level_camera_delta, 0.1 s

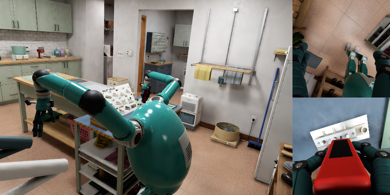R 26 565 1815, -7 100 5, 57 0 82, 36, tips 0 -26 145, 12 26 146, -12 27 146. L -442 441 861, 0 100 1, 3 -1 100, 126, tips 0 75 145, 12 -74 147, -12 -74 147. Base. Camera 1597, 2 29 96, 100 -7 0

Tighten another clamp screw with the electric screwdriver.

R500508501499500499485t500525491i500480494m500479494 L500500501500500500500 B500500500
